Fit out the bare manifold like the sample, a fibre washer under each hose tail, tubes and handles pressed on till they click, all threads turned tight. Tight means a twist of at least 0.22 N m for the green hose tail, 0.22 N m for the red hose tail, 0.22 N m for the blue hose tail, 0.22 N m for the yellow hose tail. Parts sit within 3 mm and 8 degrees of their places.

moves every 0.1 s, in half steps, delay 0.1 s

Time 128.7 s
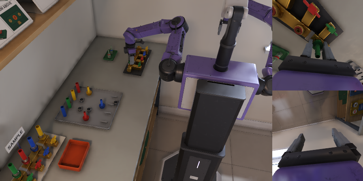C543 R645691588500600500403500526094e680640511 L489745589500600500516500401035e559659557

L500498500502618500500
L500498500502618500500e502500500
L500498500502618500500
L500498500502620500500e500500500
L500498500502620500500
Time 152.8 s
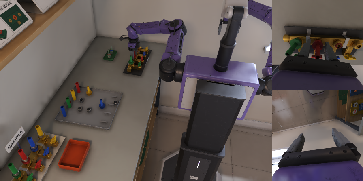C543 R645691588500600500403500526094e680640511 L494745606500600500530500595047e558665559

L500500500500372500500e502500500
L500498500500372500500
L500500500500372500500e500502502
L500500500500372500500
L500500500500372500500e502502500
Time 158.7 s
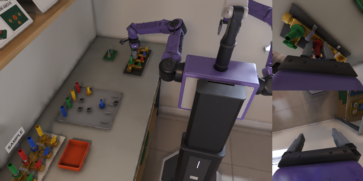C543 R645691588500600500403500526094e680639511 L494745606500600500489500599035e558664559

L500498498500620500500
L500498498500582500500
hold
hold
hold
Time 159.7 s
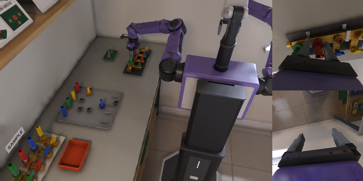C543 R645691587500600500403500526094e680640511 L493745606500600500561500579047e558664559

L500502502500454500500e504508501
L500500500500410500500
L500498500500382500500e500498500
L500498498500374500500
L500500500500372500500e500504502
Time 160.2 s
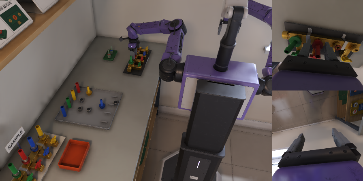C543 R645691588500600500403500526094e680640511 L494745606500600500519500598047e558664559

L500500500500372500500
L500500500500372500500e500500500
L500500500500372498500e498500500
L500500498500372498500
L500500500500372498500e500502500
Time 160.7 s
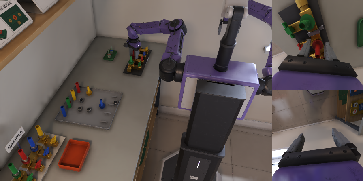C543 R645691588500600500403500526094e680639511 L494745606500600501425500566047e558664559

L500498500498372500500
L502500500498374500500e502502500
L502500500500374500500
L500500500500372500500e500504502
L500498500500372500500
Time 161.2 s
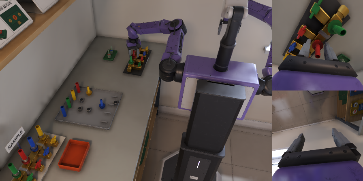C543 R645691588500600500403500526094e680640511 L494745606500600500405500469047e558664559

L500500500500372500500e500502502
L500500500500372500500
L500500500500372500500e500502500
L500498500500372500500
L500500500500372500500e502502500
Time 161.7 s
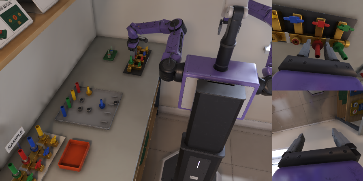C543 R645691588500600500403500526094e680639511 L494745606500600500479500402047e558664559

L500500500500372500500
L500500498500372500500e500502502
L500500500500372500500
L500500500500374500500e502502500
L500500500500374500500
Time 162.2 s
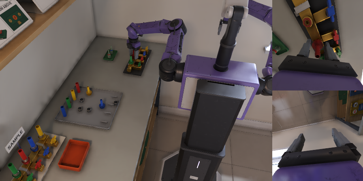C543 R645691588500600500403500526094e680639511 L494745606500600500574500433047e558664559

L500498498500380500500e502502500
L500498500500418500500
L500500500500462500500
hold
L500500500500500500460
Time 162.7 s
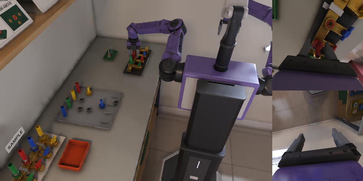C543 R645691588500600500403500526094e680640511 L494745606500600500600500503047e558664559

L500500500500500500460
L500498500500500500460
L500498500500500500490
L500498500500508500490
L500498500500546500490
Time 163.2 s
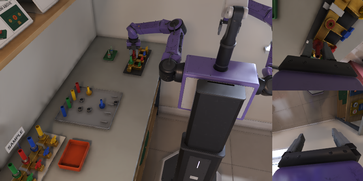C543 R645691588500600500403500526094e680640511 L494745606500600500600500503035e558664559

L500498500500590500500e502502500
L500498500500618500500
L500498500502626500500e504504501
L500498500502628500500
L500498500500628500500e502500500
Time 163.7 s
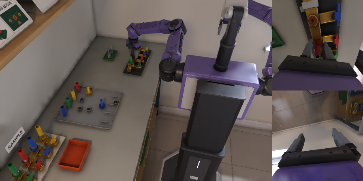C543 R645691588500600500403500526094e680640511 L494745606500600500574500432035e558664559

L500498500500628500500
L500498500500628500500e502502500
L500498500502628500500
L500498500502628500500e504502499
L502498500502628500500
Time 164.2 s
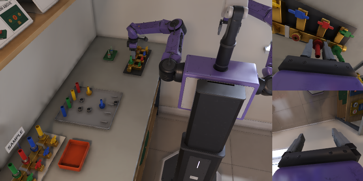C543 R645691588500600500403500526094e680639511 L494745606500600500479500402035e558664559

L502498498502628500500e502502500
L502498498502628500500
L502498498502628500500e500500500
L502498498500628500500
L500498498500628498500e498504502
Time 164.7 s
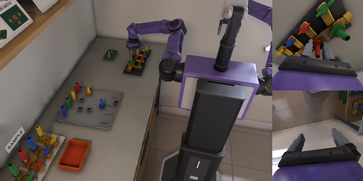C543 R645691588500600500403500526094e680640511 L494745606500600500405500469035e558664559

L500498498500628498500
L500498498500628500500
L500496498500628500500e498498500
L500496498500628500500
L500496498500628500500e500504502
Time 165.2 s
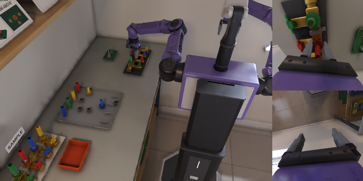C543 R645691588500600500403500526094e680639511 L494746606500600500425500566035e558664559

L500496498500626500500
L500496498500628500500e500502500
L500496498500628500500
L500496498500628500500e500500500
L500496498500620500500
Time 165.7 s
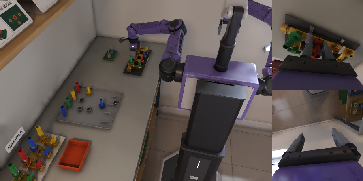C543 R645691588500600500403500526094e680640511 L494746606500600500519500598035e558664559

L500496500500582500500
L500496500500538500500e502502500
hold
hold
hold
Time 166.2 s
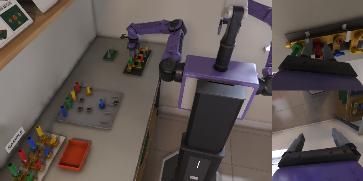C543 R645691588500600500403500526094e680640511 L494746606500600500561500579035e558665559

L500496498500500500512
hold
hold
hold
L500500500500476500500
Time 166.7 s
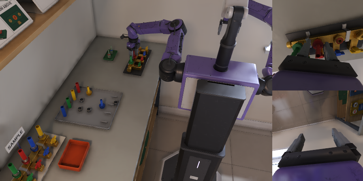C543 R645691587500600500403500526094e680640511 L494745606500600500561500579047e558664559

L500500500500432500500e500500500
L500500500500396500500
L502500500500378500500e502500500
L502500500500376500500
L500500500500374500500e502504502
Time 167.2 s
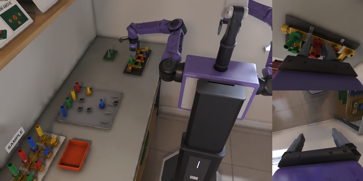C543 R645691588500600500403500526094e680640511 L494745606500600500500500600047e558664559

L500500500500376500500
L500500500498376500500e500504502
L500500500500376498500
L500500500500374498500e498502500
L500498500500374500500
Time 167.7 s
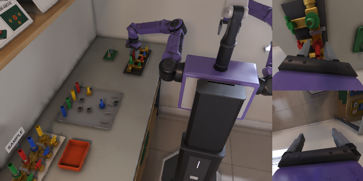C543 R645691588500600500403500526094e680639511 L494745606500600500415500552047e558664559

L500498500498376500500e502502500
L500498500500376500500
L500500498500376500500e500504502
L500500498500374500500
L500500500500376500500e500502500
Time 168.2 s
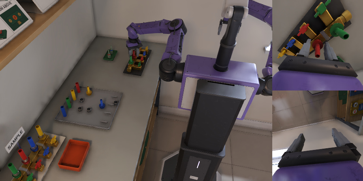C543 R645691588500600500403500526094e680639511 L494745606500600500411500455047e558664559

L500500500500376500500
L500500500500376500500e500500500
L500500500500374500500
L500500500500374500500e502504502
L500500500500376500500
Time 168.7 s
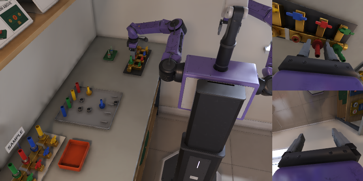C543 R645691588500600500403500526094e680639511 L494745606500600500491500400047e558664559

L500498500500376500500e502502500
L502498500500376500500
L500500500500374500500e502502500
L500500500500374500500
L500500500500376500500e500504502
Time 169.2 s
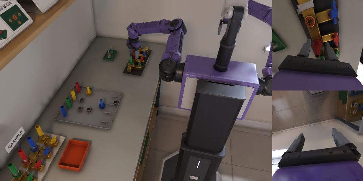C543 R645691588500600500403500526094e680640511 L494745606500600500580500440047e558664559

L500500500500376500500
L500500498500376500500e502502500
L500500500500400500500
L500498500500442500500
hold
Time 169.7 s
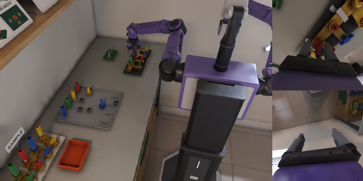C543 R645691588500600500403500526094e680640511 L494745606500600500596500528047e558664559

hold
L500500498500500500460
L500500498500500500460
L500500500500500500460
hold
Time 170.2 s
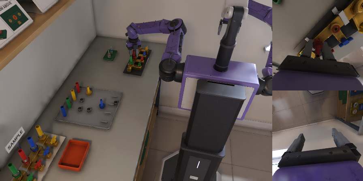C543 R645691588500600500403500526094e680640511 L494745606501600500595499532035e558664559

L500500500500526500500
L500500500500568500500e504504501
L500500500500606500500
L500500500500622500500e504502499
L500500500500624500500
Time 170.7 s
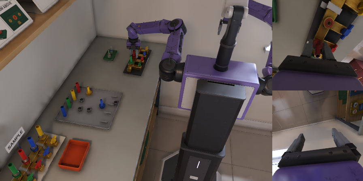C543 R645691588500600500403500526094e680639511 L494745606500600500599500486035e558664559

L500500500502624500500e502502500
L500500500502626500500
L500500500502626500500e504502499
L500500500500626500500
L500500500500626500500e504502499
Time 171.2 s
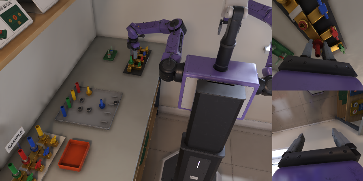C543 R645691588500600500403500526094e680639511 L494745606501600500540500408035e558664559

L502500500502626500500
L502498500502626500500e504502499
L502498500502624500500
L502498498502624500500e502500500
L502498498502626500500
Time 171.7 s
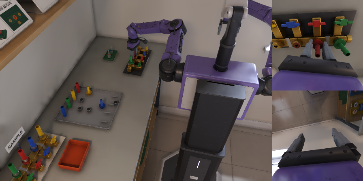C543 R645691588500600500403500526094e680640511 L494745606500600500443500418035e558664559

L502498498502626500500e502504502
L502498498502626498500
L502498498500626498500e500502500
L502498498500626498500
L502498498500624498500e498500500
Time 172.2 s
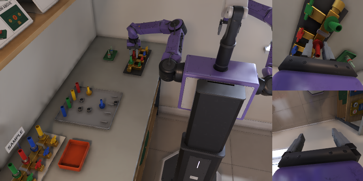C543 R645691588500600500403500526094e680640511 L494745606500600500400500506035e558664559

L500498498500624498500
L500498498500626498500e498504502
L500498498500626498500
L500498498500626500500
L500498498500626500500e498498500
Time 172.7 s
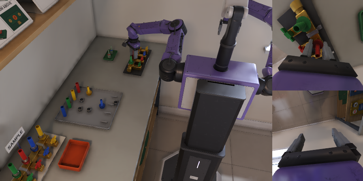C543 R645691588500600500403500526094e680639511 L494745606500600500453500588035e558665559

L500498498500626500500
L500498498500600500500e502506502
L500498498500558500500
hold
hold
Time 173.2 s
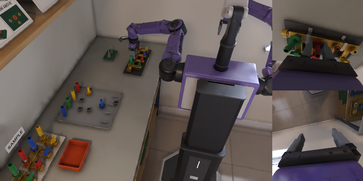C543 R645691588500600500403500526094e680639511 L494746606500600500524500597035e558665559

hold
L502498498500504500513
hold
hold
L500498500
L500496502
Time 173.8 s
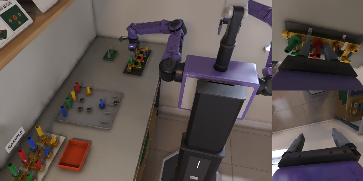C543 R645691587500600500403500526094e680639511 L494745606500600500526500596048e559665559

L500478500
L500456498
L496432489500496500500
L490416478500490500500e504458481
L478410449500478500500e508454476
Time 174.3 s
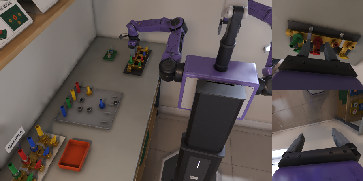C543 R645691588500600500403500526094e680639511 L493738605500600500526499597048e559660558

L467414423500468500500e509452472
L455432395498456500500e505456473
L448454380498450500503e500464478
L445476370498446500500e493474485
L444490368500446500500e486482492
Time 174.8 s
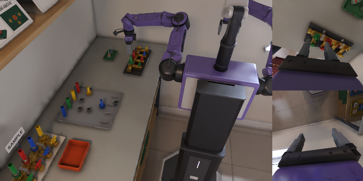C543 R645691587500600500403500526094e680640511 L485721587500600501499499600051e560650552

L444502368498446500500e475488499
L444510368498444500500e466492504
L442518367498444500500e453498509
L442522367498444500500e443500513
L442526369498446500500e431504513
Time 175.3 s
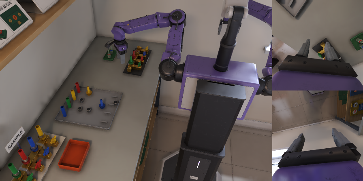C543 R645691588500600500403500526094e680640511 L472721556500600501456499590051e554647551

L442530369498446500500e421506513
L444534368498446500500e410510509
L445536370498446502500e399512503
L445540370498446502500e391516496
L445542372498448502500e386518489
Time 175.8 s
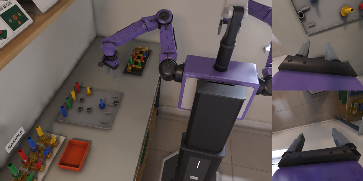C543 R645691588500600500403500526094e680640511 L459728526500600501422500562051e534647553

L449542382498452500500e388522481
L454540397498458500500e402522476
L464536417498466500500e420522477
L471530436498474502500e439520479
L482530457498482502500
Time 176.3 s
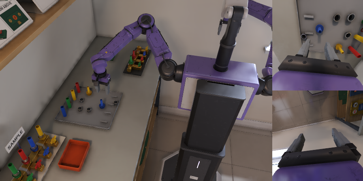C543 R645691587500600500403500526094e680640511 L448737500501600500405501530051e510652548

L489528474498490502500
L496520489
hold
hold
hold
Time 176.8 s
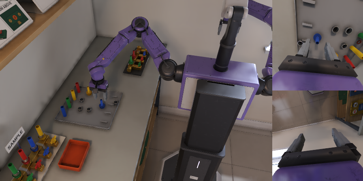C543 R645691588500600500403500526094e680640511 L446742494500600500402500522051e504654546

L502526500
L502554500500498500500
L500570498
L498566500
L500550500e479522496
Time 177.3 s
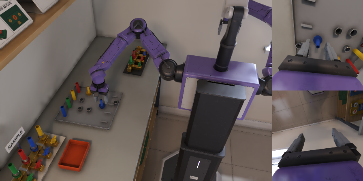C543 R645691588500600500403500526094e680640511 L446750494500600500402500521051e501656545

L502534500e485518499
L500518500
L500512500500500500500
L500506500
hold
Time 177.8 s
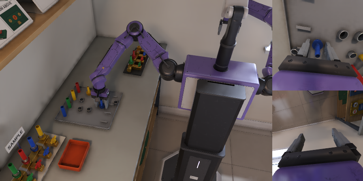C543 R645691588500600500403500526094e680639511 L446758494500600500402500521051e497660544

hold
L500498500500500500460
L500498500500500500460
L500500500500500500460
L500500500500500500490
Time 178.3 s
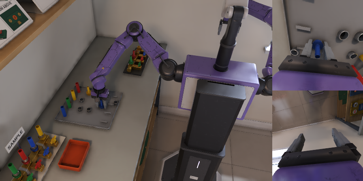C543 R645691588500600500403500526094e680639511 L446758494500600500402500521035e497660544

L500500500500500500490
L500500500500500500490
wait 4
L502478500
L502452502
L506428511500498500500
L511418524500496500500e550470517
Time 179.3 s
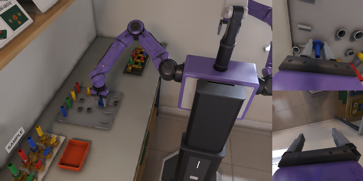C543 R645691588500600500403500526094e680639511 L446753494500600500402500521035e499658545

L523426557500490500500e573470529
L535440587500484500500e592472533
L545454607500480498500e604476533
L549464615502478498500e605482527
L549470615502478500500e601486519
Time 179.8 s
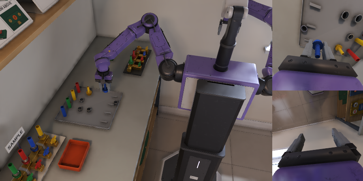C543 R645691588500600500403500526094e680640511 L453738511499600499401499510035e517651551

L549474617502478500500e598488514
L549476617500478498500e593492507
L547478619500478498500e584494500
L547480619502476500500e577498497
L547480619502476500500e568500495
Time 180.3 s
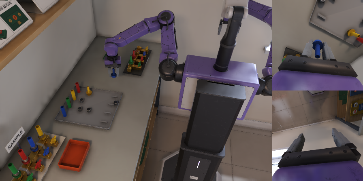C543 R645691588500600500403500526094e680640511 L464732539499600499400499492035e540649554

L549482619502478500500e560502495
L549484619502478498500e549502493
L550486621502478500500e542504494
L548488621502476500500e532508496
L548490621500478500500e524510499
